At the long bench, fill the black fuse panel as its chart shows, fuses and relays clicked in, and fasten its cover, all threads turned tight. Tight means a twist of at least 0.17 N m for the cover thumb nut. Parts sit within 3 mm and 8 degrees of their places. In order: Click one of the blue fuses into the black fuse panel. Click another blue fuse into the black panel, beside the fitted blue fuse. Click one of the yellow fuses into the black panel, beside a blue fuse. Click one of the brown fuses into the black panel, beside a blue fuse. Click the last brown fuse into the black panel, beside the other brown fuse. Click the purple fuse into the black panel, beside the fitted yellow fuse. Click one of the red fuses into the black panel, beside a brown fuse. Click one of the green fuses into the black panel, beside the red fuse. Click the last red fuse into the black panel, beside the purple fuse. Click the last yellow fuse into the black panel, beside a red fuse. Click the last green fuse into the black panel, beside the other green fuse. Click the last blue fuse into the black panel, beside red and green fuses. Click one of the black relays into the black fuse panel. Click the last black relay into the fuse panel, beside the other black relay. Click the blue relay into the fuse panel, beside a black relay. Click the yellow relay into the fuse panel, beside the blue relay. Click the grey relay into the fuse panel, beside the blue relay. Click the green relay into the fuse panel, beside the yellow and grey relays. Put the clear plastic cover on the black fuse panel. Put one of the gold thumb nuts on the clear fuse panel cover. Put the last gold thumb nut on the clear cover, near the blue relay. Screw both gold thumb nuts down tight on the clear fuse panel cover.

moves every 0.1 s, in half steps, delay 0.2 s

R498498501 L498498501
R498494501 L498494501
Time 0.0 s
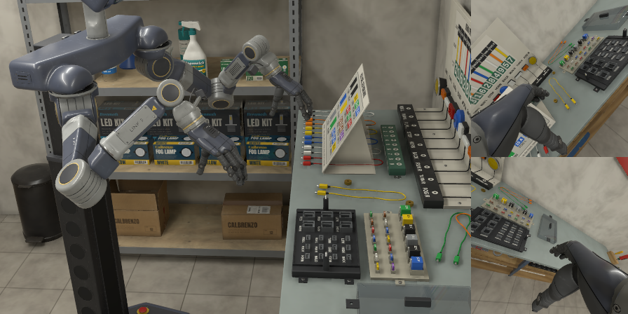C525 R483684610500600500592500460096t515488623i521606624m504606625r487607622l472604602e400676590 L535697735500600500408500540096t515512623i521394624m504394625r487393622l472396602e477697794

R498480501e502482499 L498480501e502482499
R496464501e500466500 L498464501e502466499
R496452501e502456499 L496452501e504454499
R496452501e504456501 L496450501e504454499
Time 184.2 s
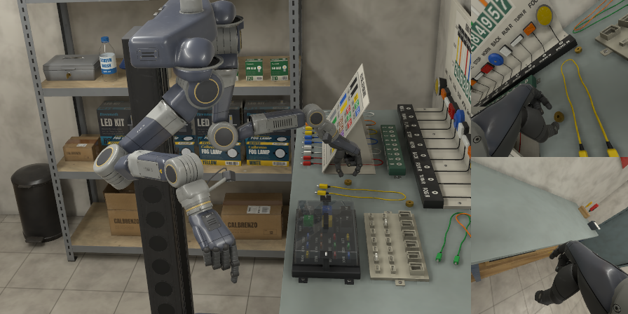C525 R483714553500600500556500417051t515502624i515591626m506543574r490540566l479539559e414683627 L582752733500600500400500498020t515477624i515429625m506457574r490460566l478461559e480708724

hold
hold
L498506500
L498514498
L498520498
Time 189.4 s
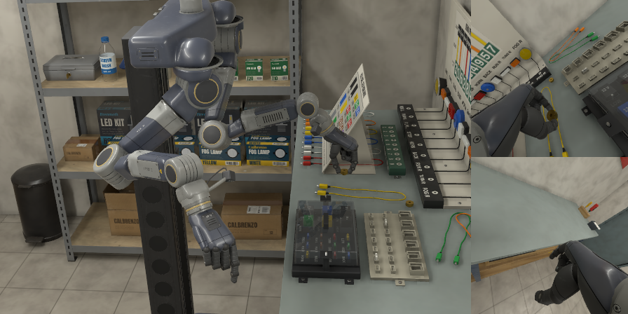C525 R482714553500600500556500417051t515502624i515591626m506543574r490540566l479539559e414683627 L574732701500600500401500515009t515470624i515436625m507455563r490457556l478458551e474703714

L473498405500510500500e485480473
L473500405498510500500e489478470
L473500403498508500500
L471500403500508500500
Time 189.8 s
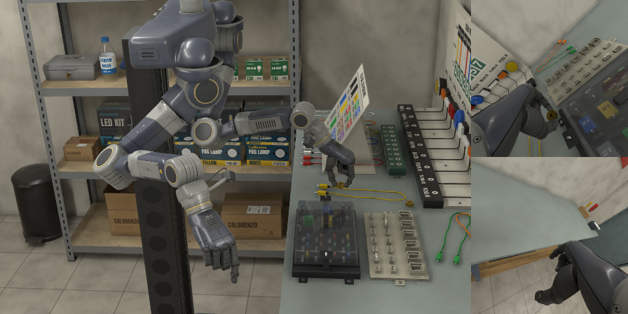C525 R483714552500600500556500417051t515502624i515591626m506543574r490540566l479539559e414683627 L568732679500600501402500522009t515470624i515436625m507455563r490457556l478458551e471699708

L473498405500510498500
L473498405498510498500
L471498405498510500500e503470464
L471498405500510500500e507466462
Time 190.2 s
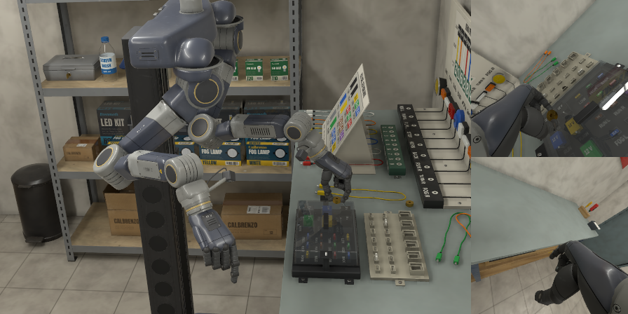C525 R483714553500600500556500417051t515502624i515591626m506543574r490540566l479539559e414683627 L562732658500600501404499528009t515470624i515436625m507455563r490457556l478458551e470694702

L473498405500510500500e513468464
L473498405498510500500e519468465
L473498405498508500500e523466465
L473500409498508500500e527464467
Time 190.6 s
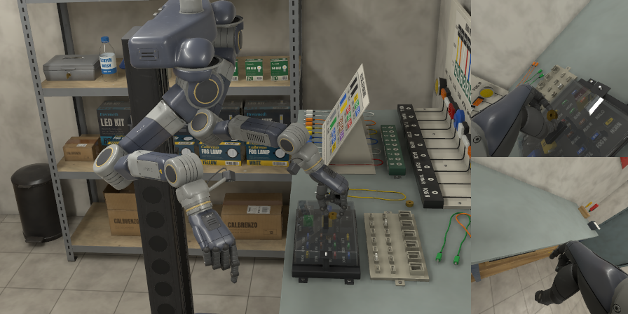C525 R482714553500600500556500417051t515502624i515591626m506543574r490540566l479539559e414684627 L555732634500600501407500537009t515470624i515436625m507455563r490457556l478458551e471687694

L475502419498510500500
L480506435498510498500
L484516455
L491520474500502500500
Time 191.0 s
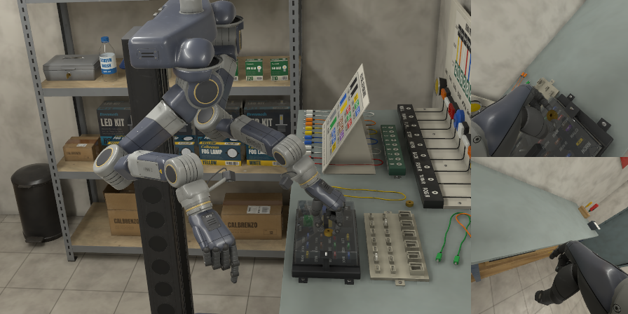C525 R482714552500600500556500417051t515502624i515591626m506543574r490540566l479539559e414683627 L550732616499600500409499542009t515470624i515436625m507455563r490457556l478458551e477680687

L496516490
L498510500
L500504504498500500500
hold
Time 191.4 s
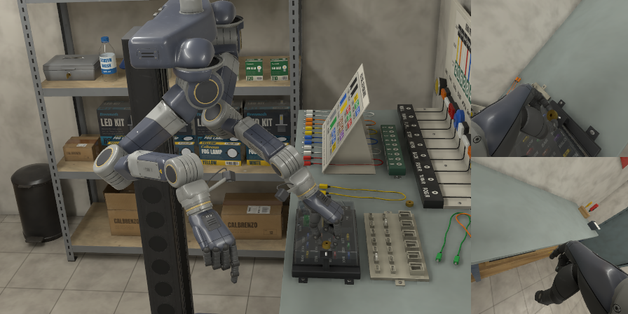C525 R483714553500600500556500417051t515502624i515591626m506543574r490540566l479539559e414683627 L547736606500600501411500545009t515470624i515436625m507455563r490457556l478458551e482677685

hold
hold
L496502500
L496504500
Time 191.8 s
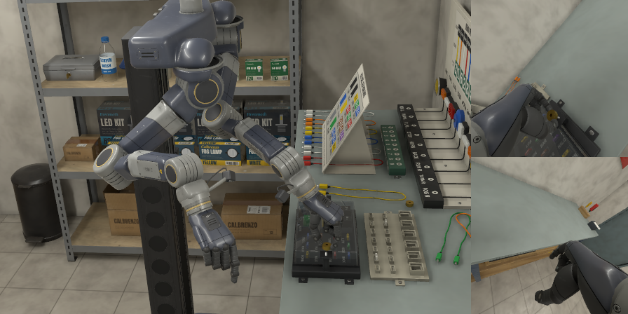C525 R483714553500600500556500417051t515502624i515591626m506543574r490540566l479539559e414683627 L548737606500600500411500545009t515470624i515436625m507455563r490457556l478458551e482678685

L498506500
L498508502
L498508502
L500506502
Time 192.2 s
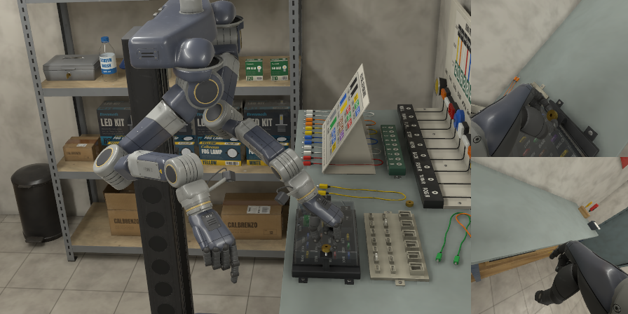C525 R483714553500600500556500417051t515502624i515591626m506543574r490540566l479539559e414683627 L547738606500600500411500545009t515470624i515436625m507455563r490457556l478458551e483678685

L500506502
L498504504
L498502504
hold
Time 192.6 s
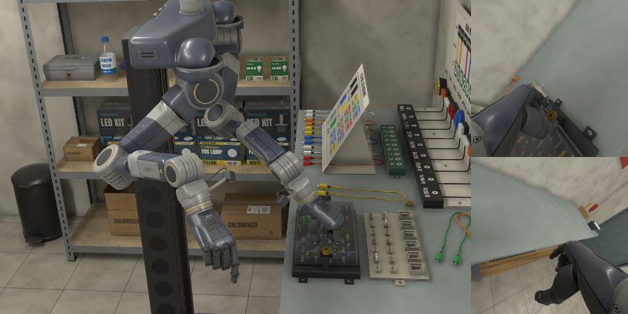C525 R483714553500600500556500417051t515502624i515591626m506543574r490540566l479539559e414683627 L547740606500600500411500545009t514470624i515437625m507455563r490457556l478458551e484678685

L500502502
hold
hold
L498502502500514500500
L498502502500530500500
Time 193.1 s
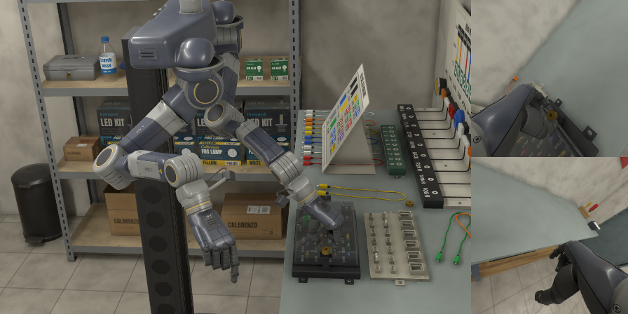C525 R482714553500600500556500417051t515502624i515591626m506543574r490540566l479539559e414683627 L547740606500600500411500545009t514470624i515437625m507455563r490457556l478458551e484678686

L500502504500552500500e500520514
L500502504500570500500e519532523
L500500504500578500500e543536529
L500500504500584500500e565530528
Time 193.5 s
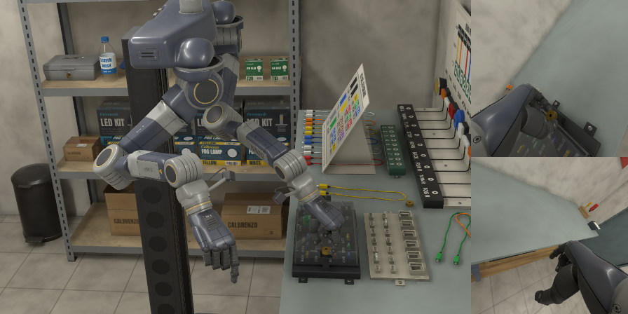C525 R482714553500600500556500417051t515502624i515591626m506543574r490540566l479539559e414683627 L547740606500600500422500563009t515470624i515436625m507455563r490457556l478458551e483681687

L500502502500588500500e579512521
L498502504498592502500
L500500504498584502500
L500500502498552500500
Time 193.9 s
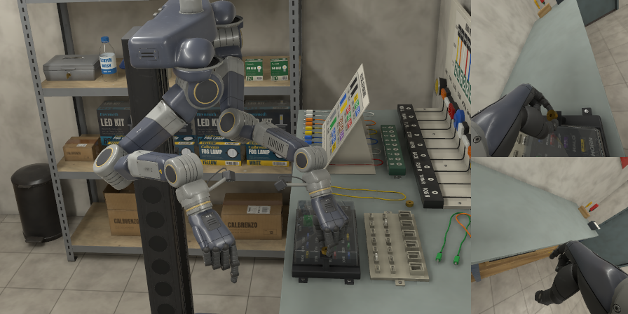C525 R482714553500600500556500417051t515502624i515591626m506543574r490540566l479539559e414683627 L547740606501600501473499596010t516470624i515437625m507455563r490457556l478458551e495686692

hold
hold
hold
L506500506498498500500t499489497
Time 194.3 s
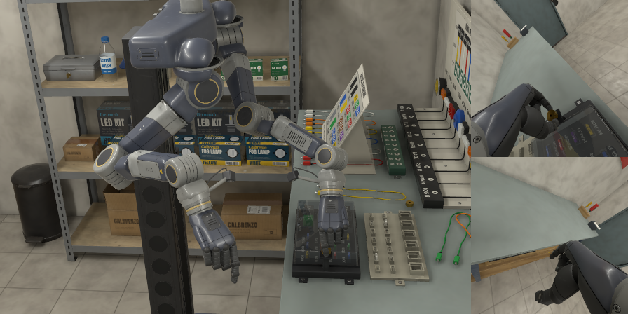C525 R483714553500600500556500417051t515502624i515591626m506543574r490540566l479539559e414683627 L547740606500600500512500599010t516470624i515437625m507455563r490457556l478458551e505681691

L531500519500490500500
L569502540500478500500
L608502566500464500500e535520531
L631498589500452500500t501497500i501505499e544528544
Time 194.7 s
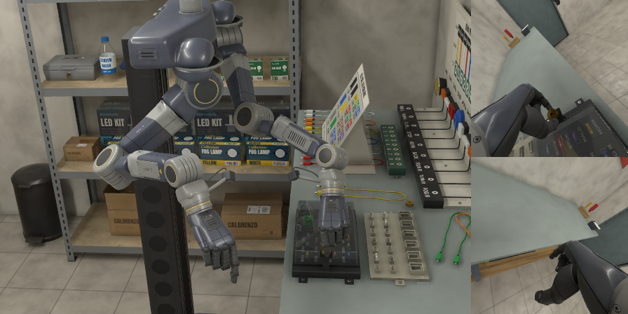C525 R482714553500600500556500417051t515502624i515591626m506543574r490540566l479539559e414683627 L548740606500600500511500599009t517469624i515435625m507455563r490457556l478458551e505682692

L646494611500444500500e548528552
L447498470500518500500i500503500e485488480
L381502418t500497499i500504499
hold
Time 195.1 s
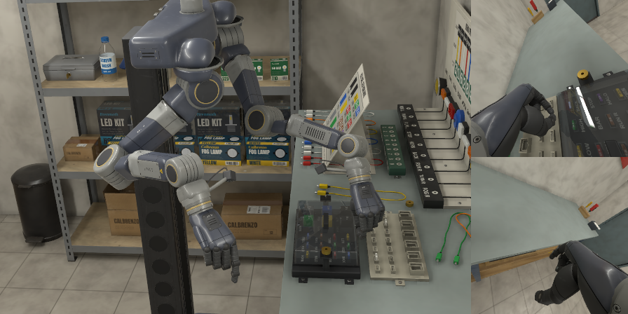C525 R483714553500600500556500417051t515502624i515591626m506543574r490540566l479539559e414684627 L577740625500600500475500597000t516459622i517445623m507455563r490457556l478458551e514687700

Lt500496499i501504499
hold
Lt499505503i499495503m500501512r500503510l501503509
Lt499502502i499498502
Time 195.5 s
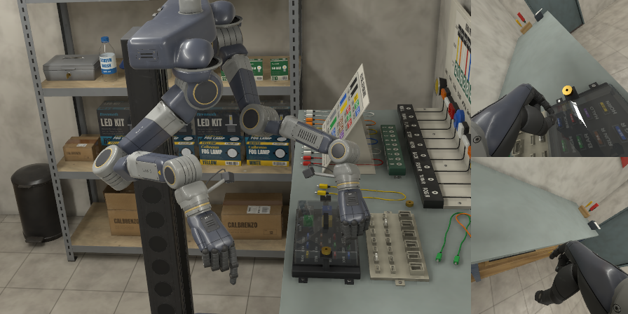C525 R482714552500600501556500417051t515502624i515591626m506543574r490540566l479539559e414683627 L562741614500600501494499600000t516459622i517447623m507455563r490457556l478458551e510684695

Lt499501502i499499502r500502509
Lt500503501i500499501m500500502r500500502l500500502
L496488500500498500500t500514500i499488500m499500500r500500501
L500476504498492500500t500518500i499483499
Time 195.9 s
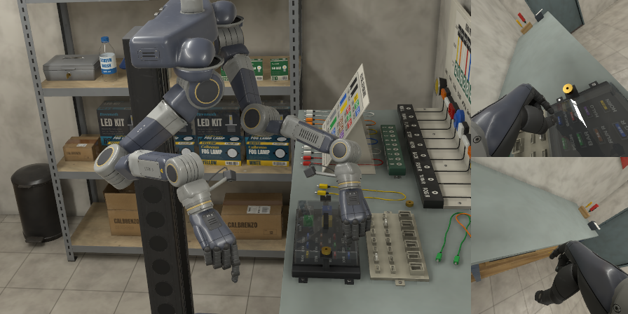C525 R483714553500600500556500417051t515502624i515591626m506543574r490540566l479539559e414684627 L563741615500600500494500600000t515461624i516444626m507456574r490460565l479461559e510684695

L511468520498484500500
L521466535500476500500
L538478553500472500500
L550494568500472500500
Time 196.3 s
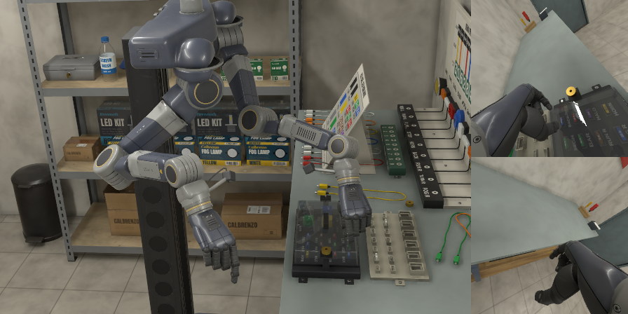C525 R483714552500600500556500417051t515502624i515591626m506543574r490540566l479539559e414684627 L563737616500600500488500599018t515476624i515430625m506457574r490460566l478461559e508686696

L561502578500472500500
L563504580500472500500
L563504580500472500500
L563504582502470500500e508508514
